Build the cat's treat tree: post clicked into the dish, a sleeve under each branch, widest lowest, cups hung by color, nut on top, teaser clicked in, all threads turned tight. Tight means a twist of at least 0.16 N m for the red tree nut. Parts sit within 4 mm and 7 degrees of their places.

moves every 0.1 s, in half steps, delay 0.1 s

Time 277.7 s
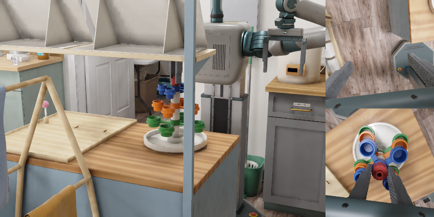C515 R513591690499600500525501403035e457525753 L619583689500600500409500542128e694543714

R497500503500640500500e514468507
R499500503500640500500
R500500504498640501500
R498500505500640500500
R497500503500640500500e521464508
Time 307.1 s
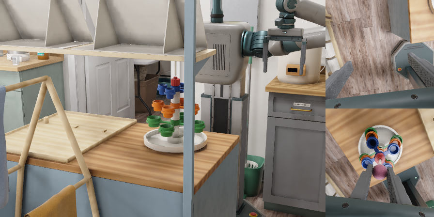C515 R513565690501600499451501587032e464505761 L619583689500600500409500542128e694543714

hold
hold
hold
hold
R499508503
R499518503
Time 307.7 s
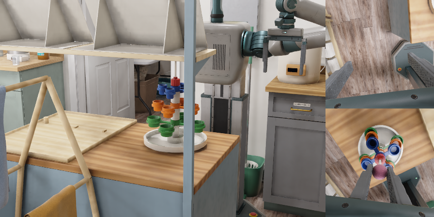C515 R513567690501600499451501587032e464506761 L619583689500600500409500542128e694543714

R499524503
R500524504
R500520504
R500518504
R499520503
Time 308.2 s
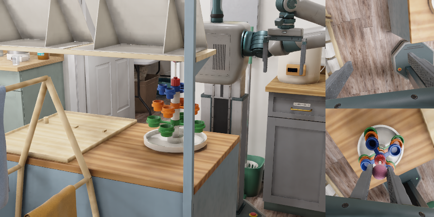C515 R513570690501600499452501587032e463507760 L619582689500600500409500542128e694543714

hold
hold
hold
hold
R499512503
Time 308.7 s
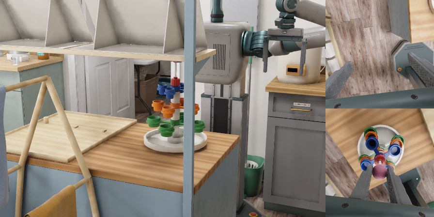C515 R513571690501600499452502587032e463507760 L619583689500600500409500542128e694543714

R499504503
R499498503
R499492503
hold
hold
hold
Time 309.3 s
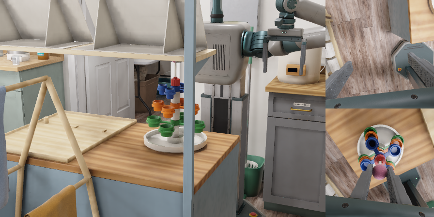C515 R513571690501600499452501587032e463507760 L619583689500600500409500542128e694543714

R500492504500500500510
hold
hold
hold
R497492503
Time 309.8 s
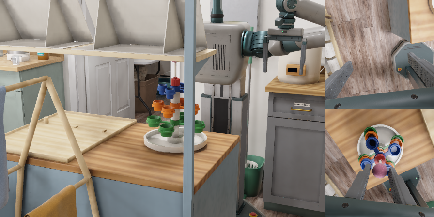C515 R513570690501600499451501587042e463507760 L619582689500600500409500542128e695543714

R497476503
R498452505
R500430509
R499428527498500501507
R498442551
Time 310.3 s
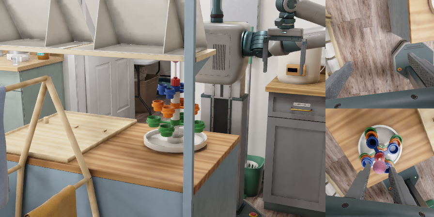C515 R513562690501600499452501587042e465505761 L619583689500600500409500542128e694543714

R496466582500500500515
R494482607
R493492621500500500508e445472570
R495496624e449474572
R498498610502500499503e457480562
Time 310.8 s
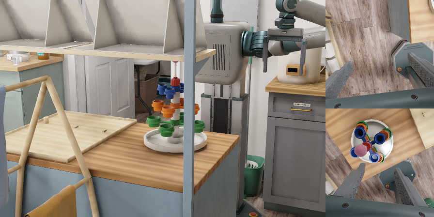C515 R512556711500600498451502587067e456496776 L618582689500600500409500542128e694543714

R499500588
R499500557
R498500531502500499500
hold
hold
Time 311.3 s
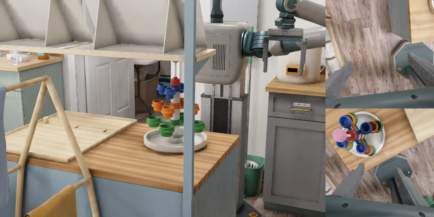C515 R512556722500600499452501587070e451495783 L619583689500600500409500542128e694543714

hold
hold
hold
hold
hold
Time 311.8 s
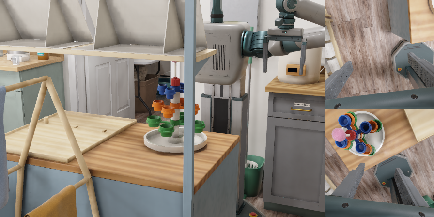C515 R512556722501600499452501587070e451495783 L619583689500600500409500542128e694543714

hold
hold
hold
hold
hold
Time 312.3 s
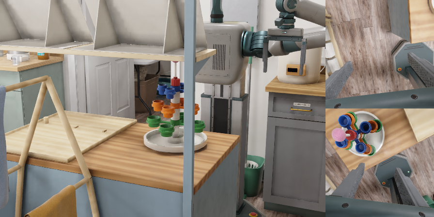C515 R512556722501600499452501587070e451495783 L619583689500600500409500542128e694543714

done
